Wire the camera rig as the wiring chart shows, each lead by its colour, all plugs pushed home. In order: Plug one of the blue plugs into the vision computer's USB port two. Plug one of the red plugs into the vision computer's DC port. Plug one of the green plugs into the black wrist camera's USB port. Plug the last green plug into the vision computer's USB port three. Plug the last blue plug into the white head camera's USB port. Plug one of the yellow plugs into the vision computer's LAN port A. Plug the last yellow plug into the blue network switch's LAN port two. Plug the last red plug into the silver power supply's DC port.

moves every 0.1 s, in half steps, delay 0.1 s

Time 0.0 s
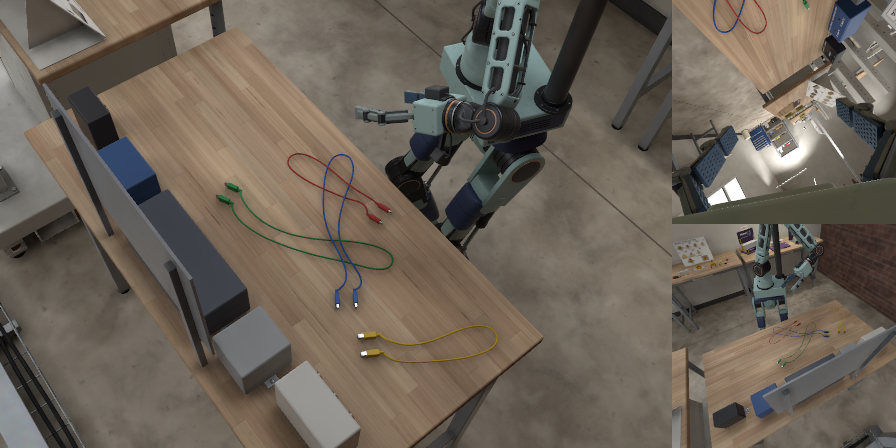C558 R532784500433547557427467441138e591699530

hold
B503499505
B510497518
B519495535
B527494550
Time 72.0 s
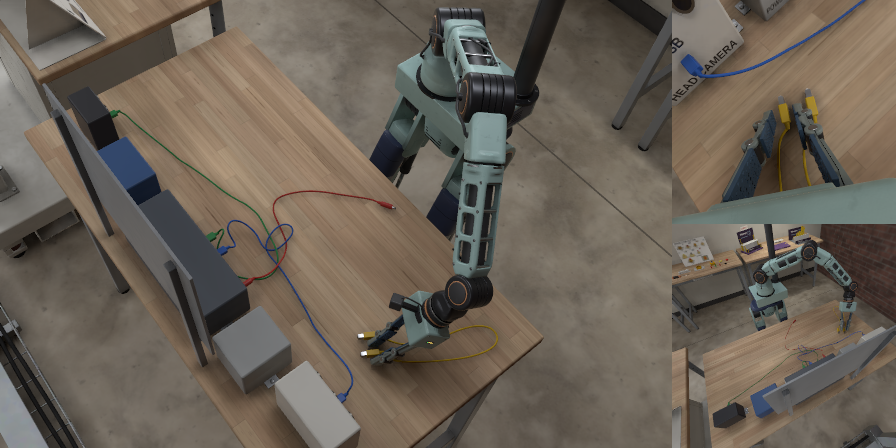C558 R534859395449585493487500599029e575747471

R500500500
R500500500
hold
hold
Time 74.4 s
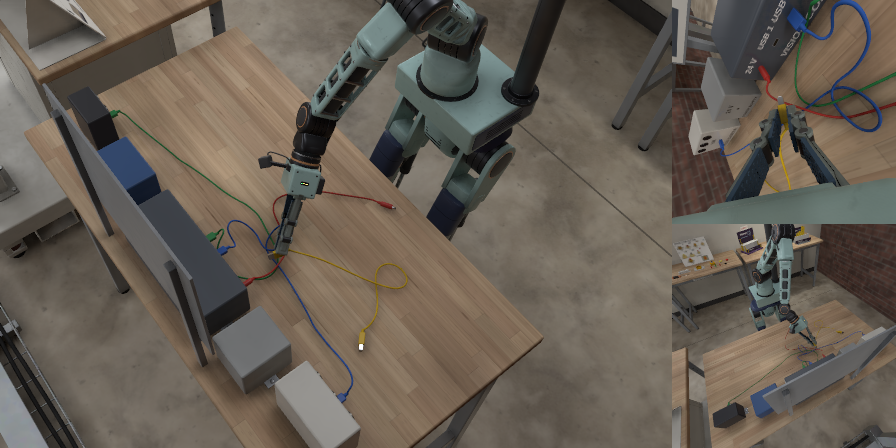C558 R477843453478566428480569570012e536720502

R438504562459488485500
R437504560459488485500
R436504558460488482500
R434504560460488482500
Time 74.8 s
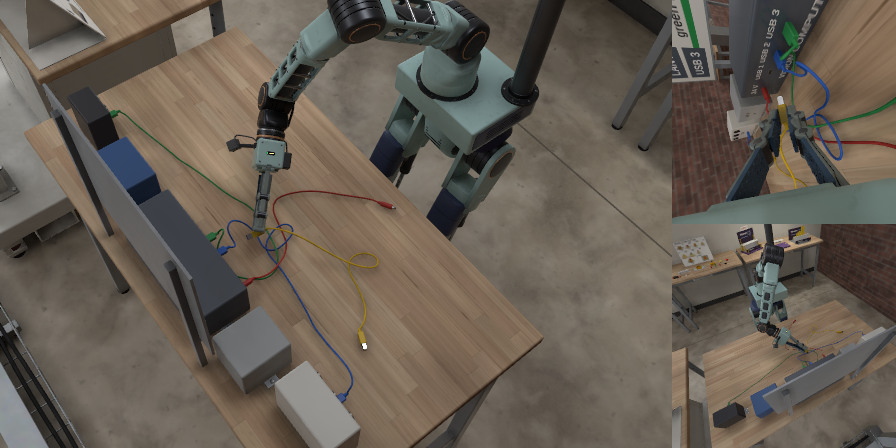C558 R463843466493543410484589544012e509737512

R433504558461488484500e406606568
R425508554464490484500e418614571
R422514546468490483500e432618574
R423522531472492485500e448622565
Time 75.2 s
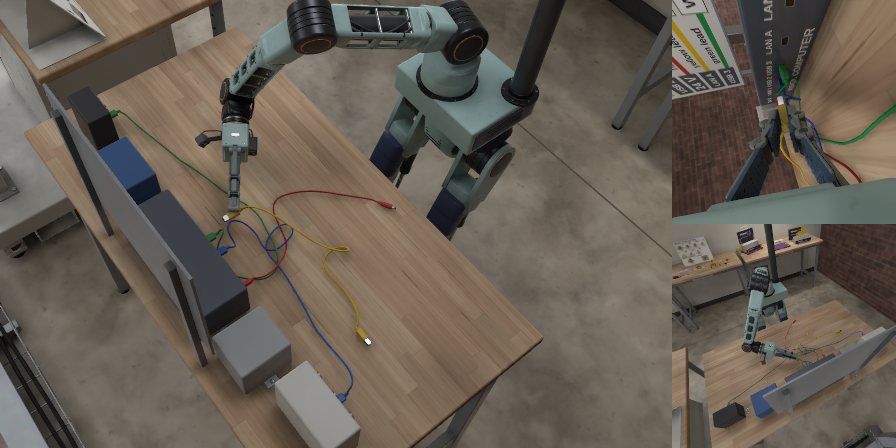C558 R447845478506518402494598517012e491761528

R430530509477494489500
R443526487486498495500
R456516477493502497500
R476506480497504500500
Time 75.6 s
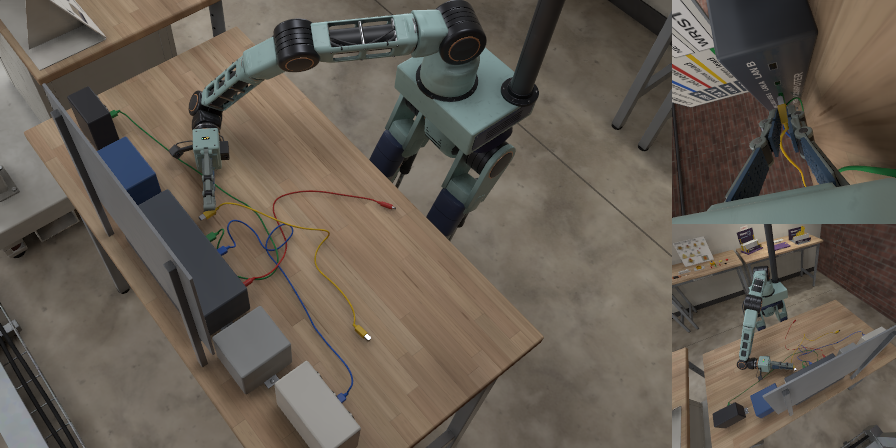C558 R435850478511505401499600505012e486782537

R490502490
hold
hold
hold
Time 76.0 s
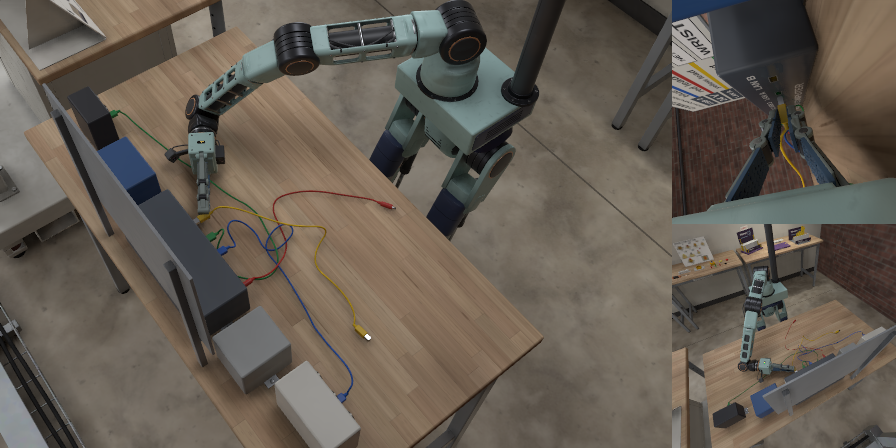C558 R433850477510505401499600505012e486783536

hold
R496500495
R491498491
R490500490
R490500493
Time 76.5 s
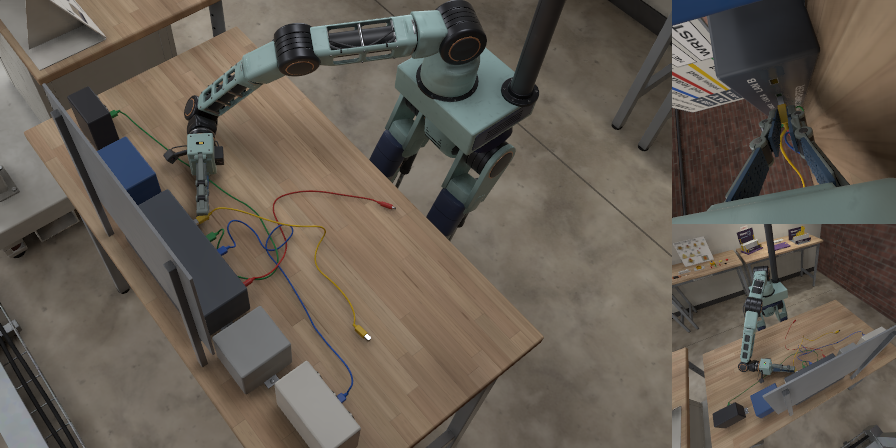C558 R432850476510505401499600505012e486784536

R490500493
R490500490
R490500490
hold
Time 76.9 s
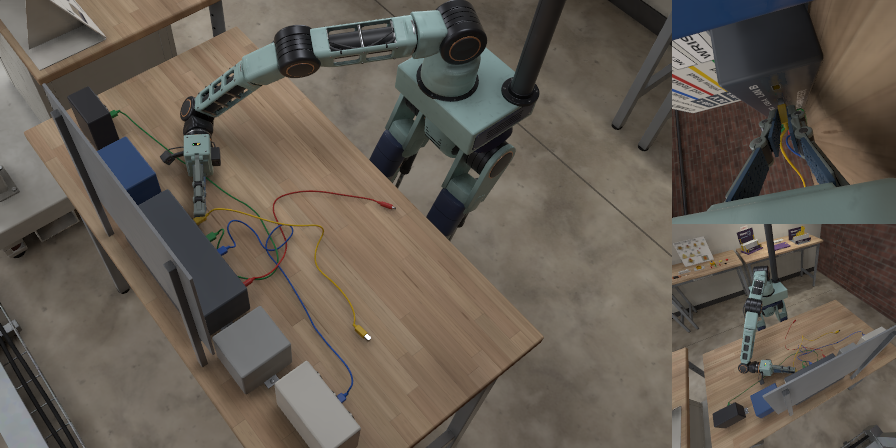C558 R431850475511505401499600505012e486786537

hold
hold
R489500488
R486500483
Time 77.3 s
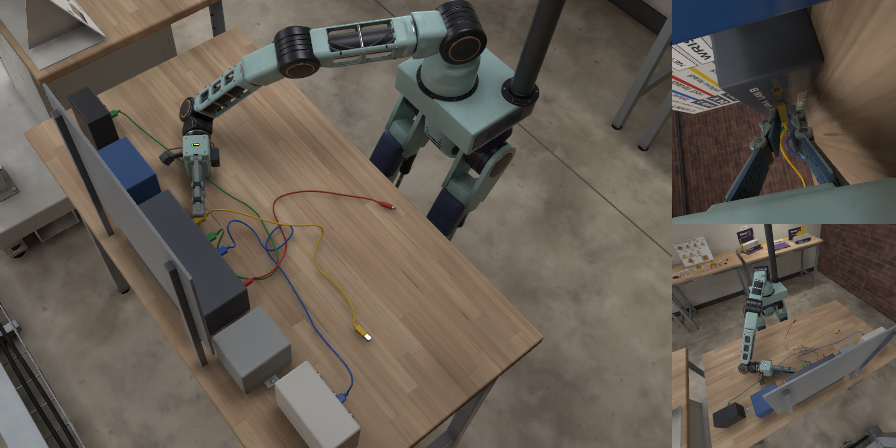C558 R431850475511505401499600505012e486786537

R482500481
R480500480
R483500480
R487500485
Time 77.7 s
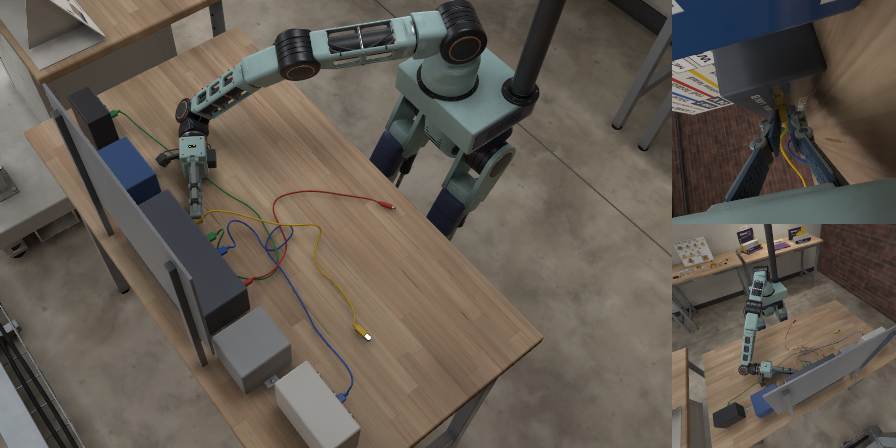C558 R429850474512505401499600505012e486788537

R493500490
R499500496
R500500497
R500500497
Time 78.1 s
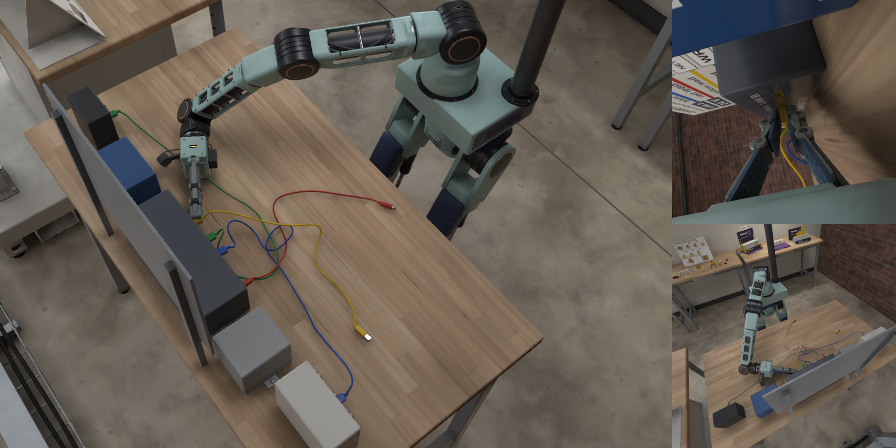C558 R430850474510505401499600504012e486786537

hold
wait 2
R503500500
R504500502
hold
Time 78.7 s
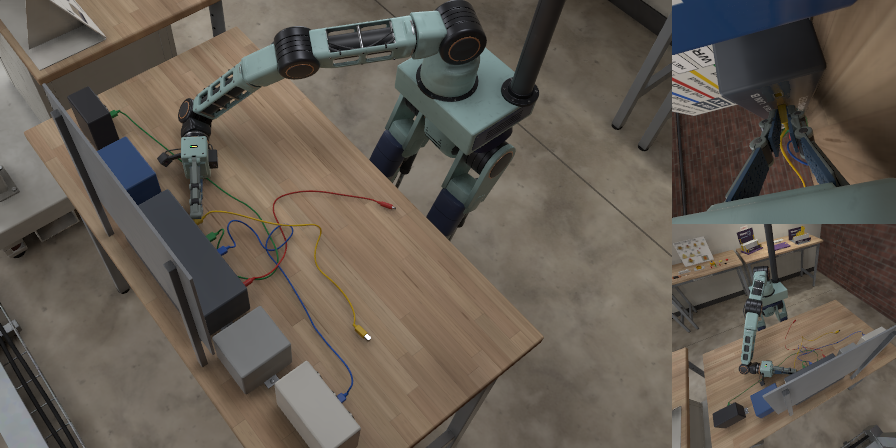C558 R430850474509505401499600505012e486786537

hold
hold
R504500502500498500517
R502500503
R501500509
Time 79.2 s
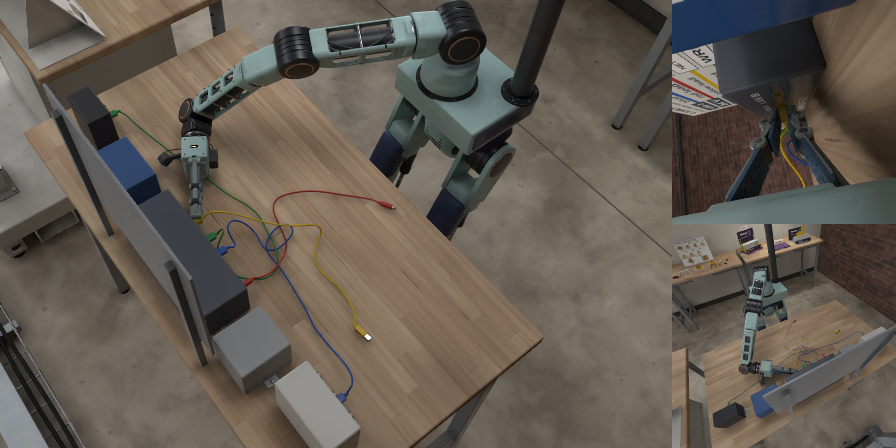C558 R430850474510505401499600505012e486786537

R500500520
R500496537
R499492553
R497492547
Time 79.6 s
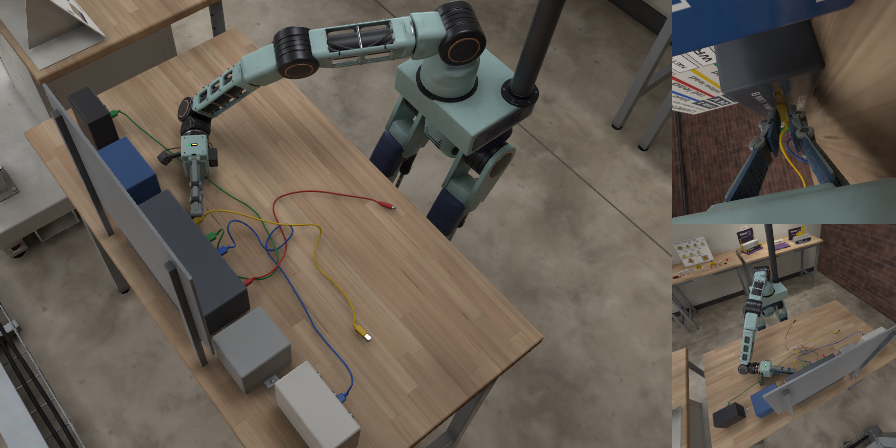C558 R429850480510505401499600505022e485786540

hold
hold
hold
hold
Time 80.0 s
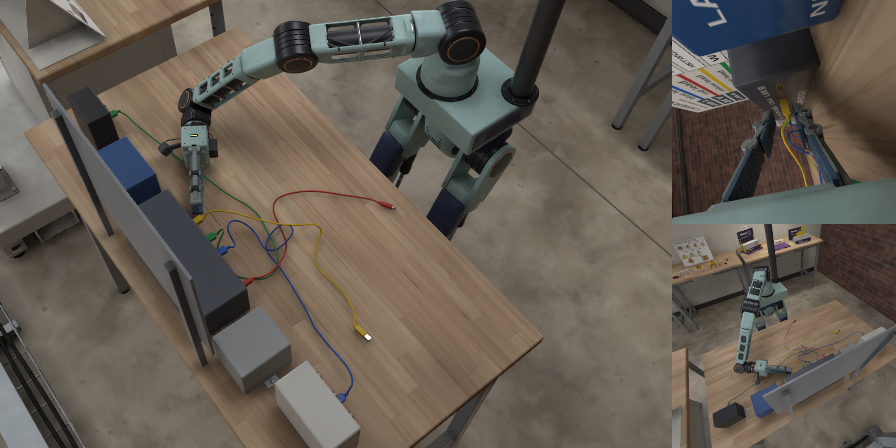C558 R429849481510505401499600505029e485786541

hold
R515480507503502508500
R533460511508502519500e510412466
R552454500515500528500
R566466482521498536500
